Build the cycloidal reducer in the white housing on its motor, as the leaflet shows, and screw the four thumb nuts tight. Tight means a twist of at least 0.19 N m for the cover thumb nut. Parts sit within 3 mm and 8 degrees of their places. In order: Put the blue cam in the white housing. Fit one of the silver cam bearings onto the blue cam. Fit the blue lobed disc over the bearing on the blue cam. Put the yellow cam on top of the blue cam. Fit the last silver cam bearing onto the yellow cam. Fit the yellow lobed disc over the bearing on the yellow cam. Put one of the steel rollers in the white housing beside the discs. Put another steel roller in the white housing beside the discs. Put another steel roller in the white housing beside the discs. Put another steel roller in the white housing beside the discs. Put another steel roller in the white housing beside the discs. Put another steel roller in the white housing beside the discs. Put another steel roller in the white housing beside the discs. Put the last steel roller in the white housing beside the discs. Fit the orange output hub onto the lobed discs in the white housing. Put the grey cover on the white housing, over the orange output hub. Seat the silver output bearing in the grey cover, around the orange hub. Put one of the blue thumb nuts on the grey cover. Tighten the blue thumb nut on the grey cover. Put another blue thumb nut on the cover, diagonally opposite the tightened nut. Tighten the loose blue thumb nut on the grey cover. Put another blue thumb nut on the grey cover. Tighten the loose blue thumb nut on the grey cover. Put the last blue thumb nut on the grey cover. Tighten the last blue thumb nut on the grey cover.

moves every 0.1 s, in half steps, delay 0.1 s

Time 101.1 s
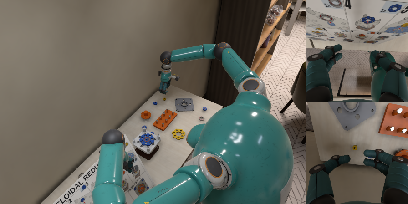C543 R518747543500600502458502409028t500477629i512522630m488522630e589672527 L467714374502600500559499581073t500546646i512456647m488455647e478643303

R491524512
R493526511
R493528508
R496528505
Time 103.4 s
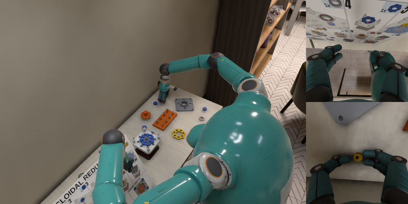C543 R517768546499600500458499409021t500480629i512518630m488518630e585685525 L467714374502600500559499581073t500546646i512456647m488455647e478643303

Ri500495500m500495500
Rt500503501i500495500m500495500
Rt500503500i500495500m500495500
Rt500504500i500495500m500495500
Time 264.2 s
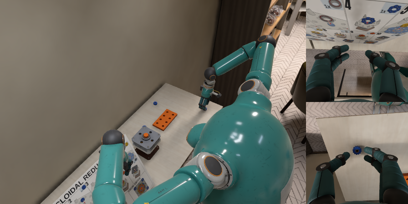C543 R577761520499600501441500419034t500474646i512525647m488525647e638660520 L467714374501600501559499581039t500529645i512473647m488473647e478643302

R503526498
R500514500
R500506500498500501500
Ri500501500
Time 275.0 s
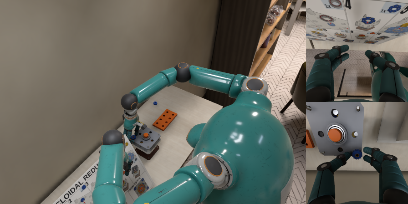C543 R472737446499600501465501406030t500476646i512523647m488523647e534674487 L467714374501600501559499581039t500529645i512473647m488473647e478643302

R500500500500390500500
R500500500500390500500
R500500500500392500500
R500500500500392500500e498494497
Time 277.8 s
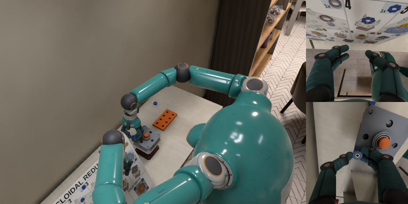C543 R472737446500600501588501452016t500482646i512515646m488516646e534673487 L467714374501600501559499581039t500529645i512473647m488473647e478643302

R502500499500604500500t500510496i500494498m500492497
R502498499500606500500t500512496i500493498
R499500498500606500500e499496498
R499500498500604500500
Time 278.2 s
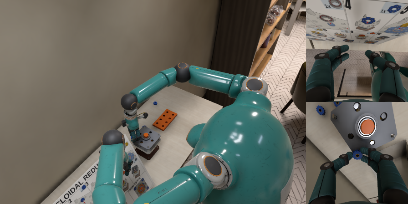C543 R472737446499600502528502404016t500482646i512515646m488516646e534673487 L467714374501600501559499581039t500529645i512473647m488473647e478643302

R501498497500604500500
R499498498500606500500
R499498498498606501500 L500500500
R499498498498604501500e501496502
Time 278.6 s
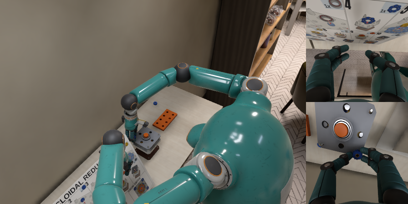C543 R472737446500600502452501413016t500482646i512515646m488516646e534674487 L467714374501600501559499581039t500529645i512473647m488473647e478643302

R499500498500604500500
R499498498500606500500
R499498498500606500500
R499498498500604500500e500496500
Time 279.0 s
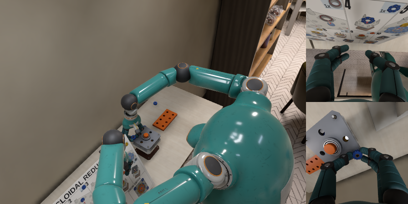C543 R472737446500600502404500473016t500482646i512515646m488516646e534674487 L467714374501600501559499581039t500529645i512473647m488473647e478643302

R499498498500604500500
R498498501500606500500
R498498501500606500500
R498500501500604500500e503496501
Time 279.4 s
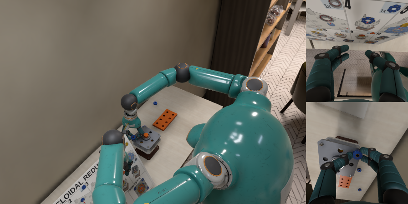C543 R472737446500600501413499549016t500482646i512515646m488516646e534674487 L467714374501600501559499581039t500529645i512473647m488473647e478643302

R500500500501604502500
R500498500501606502500
R498498501500606500500
R498498501499604498500e499498498
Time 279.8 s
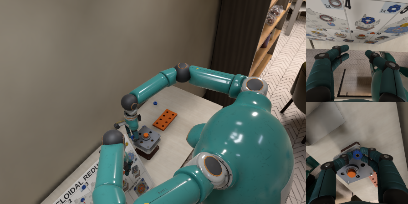C543 R472737446499600502473498596016t500483646i512515647m488516646e534674487 L467714374501600501559499581039t500529645i512473647m488473647e478643302

R500498500500604500500
R500498500500606500500
R500498500500598500500
R500498500500562500500
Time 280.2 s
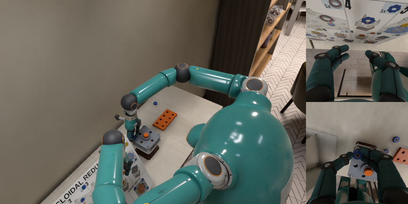C543 R472737446499600501549499587016t500483646i512515647m488516646e534674487 L467714374501600501559499581039t500529645i512473647m488473647e478643302

hold
hold
hold
hold
hold
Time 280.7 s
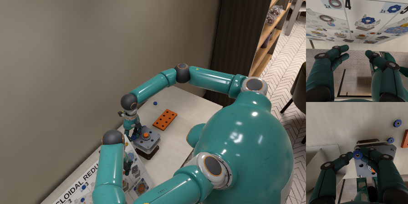C543 R472737446499600501564500577016t500483646i512515647m488516646e534674487 L467714374501600501559499581039t500529645i512473647m488473647e478643302

hold
R503496501
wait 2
R502496499500498500500t500509497i500495498m500494498
R502496499500494500500t500503499i500498499m500498499
R502496499500480500500t500499500i500501500m500501500
R502498499500462500500t500498500i500502500m500502500e499492498
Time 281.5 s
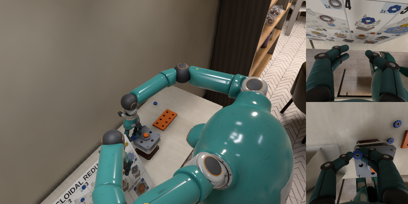C543 R472737446499600501561500579017t500482646i512516647m488516646e534674487 L467714374501600501559499581039t500529645i512473647m488473647e478643302

R502498499500432500500t500497500i500503500m500503500
R501500502500406500500t500496500i500504500m500505500
R501502502500394500500t500495500i500506500m500506500
R500500500500392500500t500497499i500504500m500504500e498496501
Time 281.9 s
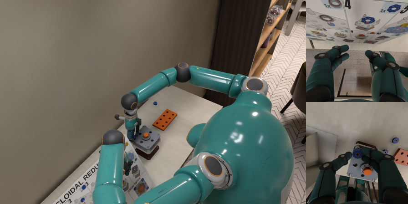C543 R472737446499600501509499600025t500478646i512520647m488520647e534674487 L467714374501600501559499581039t500529645i512473647m488473647e478643302

R500500500500392500500
R500500500500392500500
R500498500500390500500
R501500502500390500500e500494500
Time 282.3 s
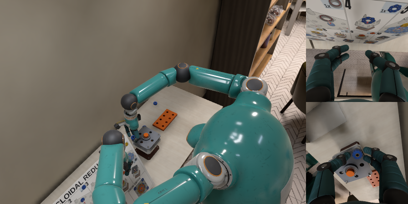C543 R472736446500600501433499575030t500476645i512523647m488523647e534674487 L467714374501600501559499581039t500529645i512473647m488473647e478643302

R501502502501392502500
R500500500501392502500
R500500500500390500500
R500498500500390500500e500496500
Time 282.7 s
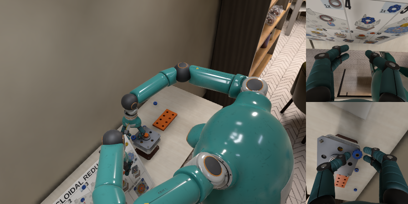C543 R472737446499600502400499502030t500476645i512523647m488523647e534674487 L467714374501600501559499581039t500529645i512473647m488473647e478643302

R500500500500392500500
R500500500500392500500
R500500500500390500500
R498498501500390500500e499494498
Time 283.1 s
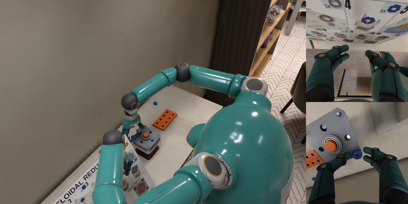C543 R472737446499600501430500428030t500476645i512523647m488523647e534674487 L467714374501600501559499581039t500529645i512473647m488473647e478643302

R498500501500392500500
R498500501500392500500
R500500500500390500500
R500500500501390502500e500496500
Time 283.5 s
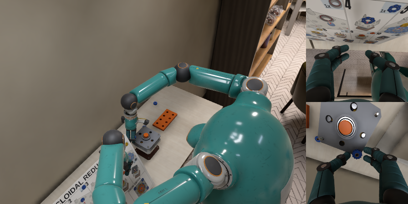C543 R472737446500600501505501400030t500476645i512523647m488523647e534674487 L467714374501600501559499581039t500529645i512473647m488473647e478643302

R500500500501392502500
R500500500500392500500
R499500498500390500500
R499500498500390500500e499496498
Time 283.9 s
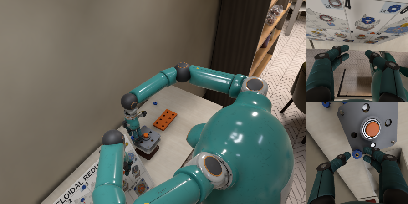C543 R472737446499600501577501436030t500476645i512523647m488523647e534674487 L467714374501600501559499581039t500529645i512473647m488473647e478643302

R500500500500392500500
R500500500500392500500
R500500500500390500500
R500500500501398502500e500494500
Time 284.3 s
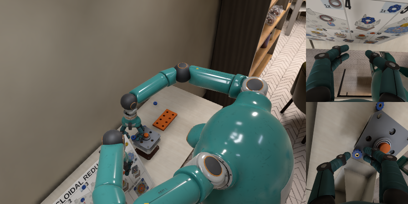C543 R472737446500600501599500512030t500476645i512523647m488523647e534674487 L467714374501600501559499581039t500529645i512473647m488473647e478643302

R500500500501436502500
hold
hold
hold
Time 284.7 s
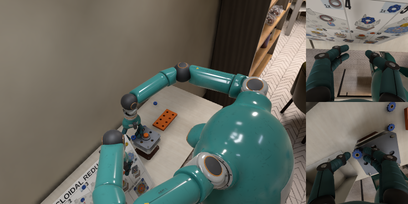C543 R472737446499600502587500549030t500476645i512523647m488523647e534673487 L467714374501600501559499581039t500529645i512473647m488473647e478643302

hold
hold
R500500500
R500502500
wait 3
Rt500505500i500494500m500495500
R500500500499502498500
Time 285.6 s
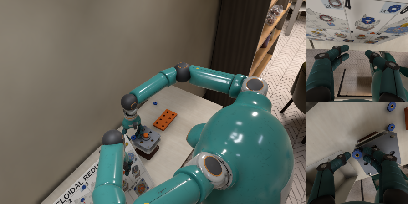C543 R472737446499600502587500549030t500476645i512523647m488523647e534673487 L467714374501600501559499581039t500529645i512473647m488473647e478643302

R500500500499504498500i500494500m500495500
R500500500500506500500t500505500i500494500m500495500
R500500500500510500500t500500501i500494500m500495500
R500500500500518500500t500499500i500499500m500495500
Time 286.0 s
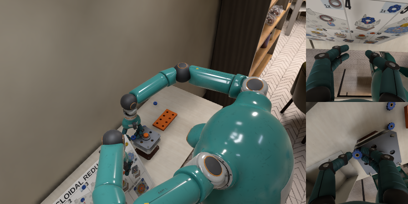C543 R472737446500600501589500546019t500481646i512517647m488517647e534673487 L467714374501600501559499581039t500529645i512473647m488473647e478643302

R500500500500542500500t500502499i500498499m500499500
R499500498500568500500t500507498i500495498m500497499
R499500498500588500500t500511496i500492497m500495497
R500500500500600500500t500509497i500493498m500495498e500496500
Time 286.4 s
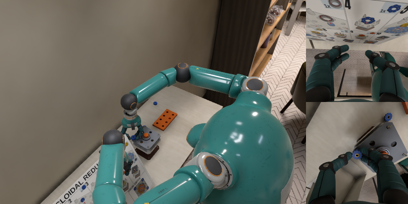C543 R472737446500600501600500509017t500481646i512516647m488516647e534674487 L467714374501600501559499581039t500529645i512473647m488473647e478643302

R500500500500604500500t500509497m500495498
R500500500500604500500
R500500500500604500500
R500500500500604500500t500509497i500492497m500494498e498496501
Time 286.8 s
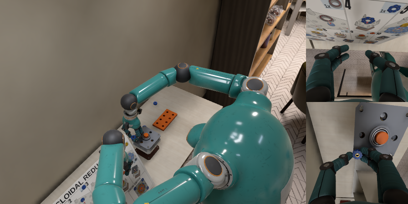C543 R472737446499600501577501436016t500482645i512515647m488515646e534674487 L467714374501600501559499581039t500529645i512473647m488473647e478643302

R500500500500606500500t500510497i500491497m500493498
R500500500500606500500t500508497i500493497m500495498
R500500500500604500500t500509497
R502500499499604498500e500498500
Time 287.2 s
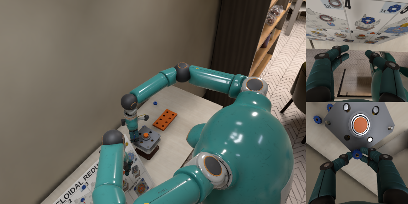C543 R472737446499600502509502400016t500482646i512515647m488515646e534674487 L467714374501600501559499581039t500529645i512473647m488473647e478643302

R502500499499606498500i500493498
R500498500500606500500
R500498500500604500500t500510496i500492497m500494498
R502500499500604500500t500511496i500491497m500493498e500496500
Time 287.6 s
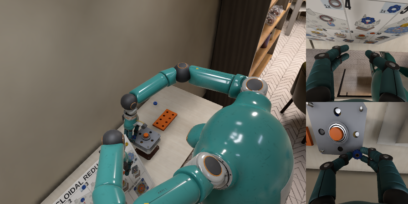C543 R472737446500600501436501424016t500482646i512515647m488515646e534674487 L467714374501600501559499581039t500529645i512473647m488473647e478643302

R501500497500606500500t500508497i500493497m500495498
R499498498500606500500t500509497
R499498498500604500500t500510497i500492498m500494498
R499498498500604500500t500511496i500491497m500493498
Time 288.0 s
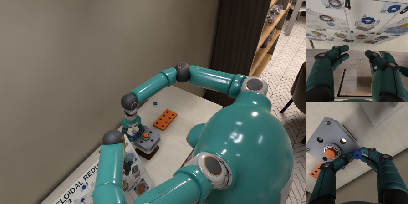C543 R472737446500600501400500492016t500482645i512515647m488515646e534674487 L467714374501600501559499581039t500529645i512473647m488473647e478643302

R499500498500606500500t500512496e499496498
R499500498500606500500
R500498500500604500500
R500500500500604500500
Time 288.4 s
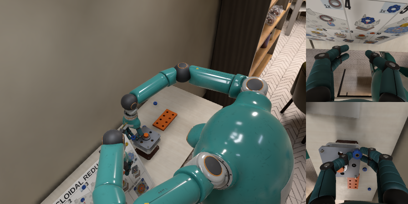C543 R472737446499600501424499565016t500482646i512515647m488515647e534674487 L467714374501600501559499581039t500529645i512473647m488473647e478643302

R499500498500606500500e499496498
R499498498500606500500
R500498500500604500500
R498500501499604498500
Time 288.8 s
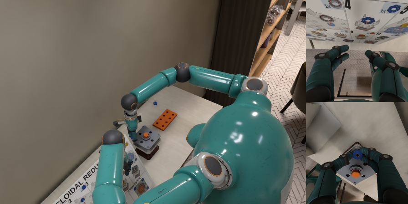C543 R472737446499600501493499600016t500482646i512515647m488515647e534674487 L467714374501600501559499581039t500529645i512473647m488473647e478643302

R498500501500604500500t500509496i500491497e499498498
R500498500500598500500t500508497i500493498m500494498
R500498500500562500500t500509496i500492497
Rt500508497i500493498
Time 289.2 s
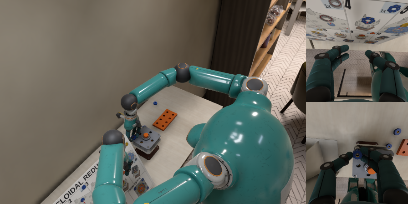C543 R472737446499600501561500579016t500482646i512516647m488515647e534674487 L467714374501600501559499581039t500529645i512473647m488473647e478643302

R500500500500504500500
hold
hold
R500498500500498500500t500506498i500494498m500496498
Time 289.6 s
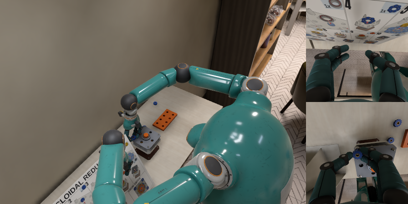C543 R472737446499600501564500577016t500482645i512516647m488515647e534674487 L467714374501600501559499581039t500529645i512473647m488473647e478643302

R500498500500494500500t500502499i500498499m500499499
R500498500500480500500t500499500i500501500m500501500
R500500500500462500500t500498500i500502500m500502500
R500500500500432500500t500497500i500503500m500503500
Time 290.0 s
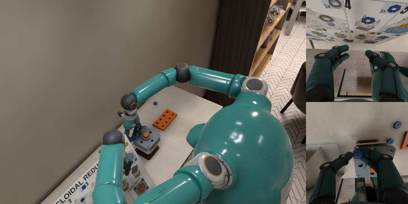C543 R472737446499600501555499583019t500481646i512517647m488516647e534674487 L467714374501600501559499581039t500529645i512473647m488473647e478643302

R500500500500406500500t500496500i500504500m500505500e498494501
R500500500500394500500t500495500i500506500m500506500
R500500500500392500500t500497500i500504499
R500498500500392500500t500499500
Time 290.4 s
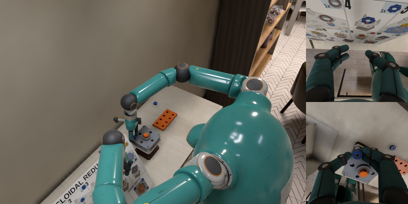C543 R472737446500600501489499599028t500476646i512522647m488521647e534674487 L467714374501600501559499581039t500529645i512473647m488473647e478643302

R502500499500390500500m500501500e502496499
R503502501500390500500
R501500502498390501500
R500502500500392500500
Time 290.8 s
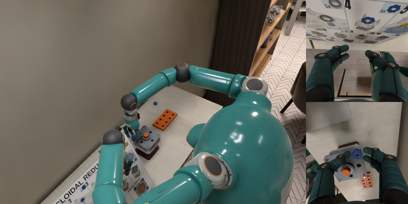C543 R472737446500600502426498567030t500476646i512523646m488523647e534673487 L467714374501600501559498581039t500529645i512473647m488473647e478643302

R500498500500392500500e500494500
R500498500500390500500
R499500503500390500500
R500502500500390500500
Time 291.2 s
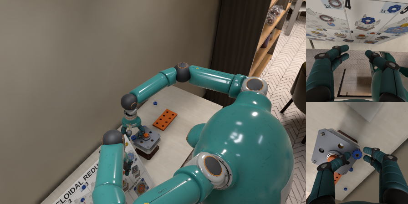C543 R472737446500600502402500481030t500476646i512523646m488523647e534674487 L467714374501600501559499581039t500529645i512473647m488473647e478643302

R500500500500392500500e500496500
R500500500500392500500
R498498501500390500500
R500500500500390500500
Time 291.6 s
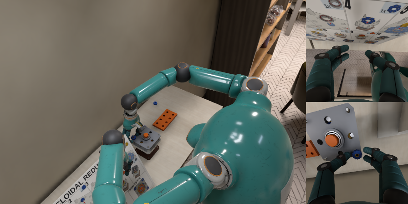C543 R472737446500600502447501415030t500476646i512523646m488523647e534674487 L467714374501600501559499581039t500529645i512473647m488473647e478643302

R500500500500392500500e500496500
R498500501500392500500
R498500501500390500500
R500500500500390500500
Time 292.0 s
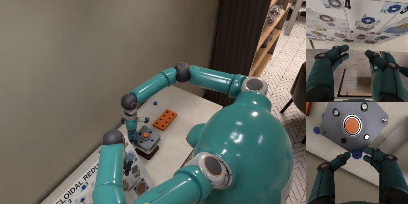C543 R472737446500600502515502401030t500476646i512523646m488523647e534673487 L467714374501600501559499581039t500529645i512473647m488473647e478643302

R500500500500392500500e500496500
R500500500500392500500
R499500498500390500500
R499500498500390500500e500498500
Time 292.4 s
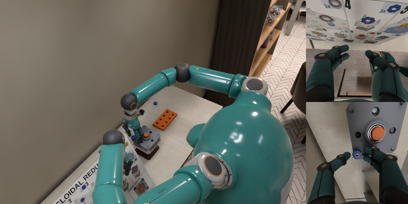C543 R472737446500600502588501453030t500476646i512523646m488523647e534674487 L467714374501600501559499581039t500529645i512473647m488473647e478643302

R500500500500390500500
R500500500500392500500
R500500500498398501500
R500500500498436501500
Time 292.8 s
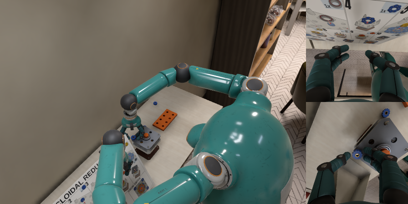C543 R472737446500600502595500532030t500476646i512523646m488523647e534674487 L467714374501600501559499581039t500529645i512473647m488473647e478643302

R500500500500478500500
hold
hold
Rt500506500i500495500m500495500
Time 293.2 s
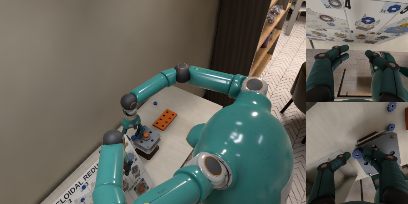C543 R472737446500600501587500549030t500476646i512523646m488523647e534674487 L467714374501600501559499581039t500529645i512473647m488473647e478643302

R500502500500502500500e499492498
R500502500500504500500t500506500m500495500
R500500500500506500500t500506500i500495500m500495500
R500500500500510500500t500501500i500495500m500495500
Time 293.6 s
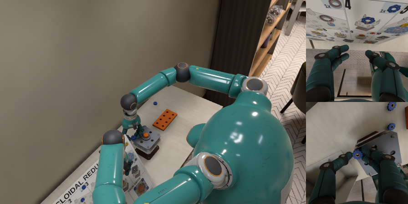C543 R472737446500600501588500548020t500481646i512518646m488518647e534673487 L467714374501600501559499581039t500529645i512473647m488473647e478643302

R500500500500518500500i500495500m500495500
R501500502500542500500t500504498i500499499m500498499
R500500500500568500500t500509497i500497498m500496498
R500500500502588499500t500514495i500494497m500494497
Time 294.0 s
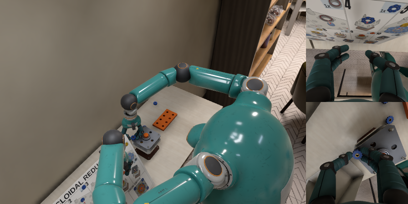C543 R472737446499600501597500525018t500481646i512516647m488516647e534673487 L467714374501600501559499581039t500529645i512473647m488473647e478643302

R500500500502600499500t500514495i500493498m500492497
R503500501500604500500i500493498e501496502
R503498501500604500500
R502498499500604500500
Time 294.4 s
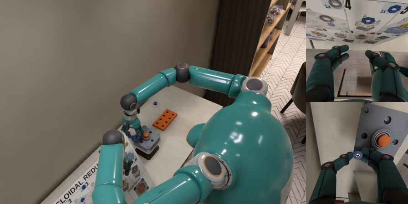C543 R472737446499600502588501453016t500483646i512516646m488516646e534674487 L467714374501600501559499581039t500529645i512473647m488473647e478643302

R502500499500606500500
R502498499500606500500e501496502
R502498499500604500500
R501498497500604500500
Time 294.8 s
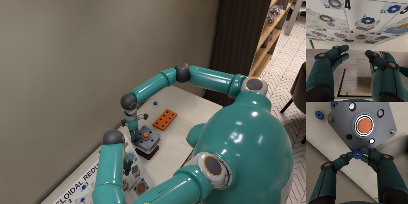C543 R472737447500600502519502402016t500483646i512516646m488516646e534673487 L467714374501600501559499581039t500529645i512473647m488473647e478643302

R501498497500606500500
R501498497500606500500e501496502
R501498497500604500500
R501498497500604500500
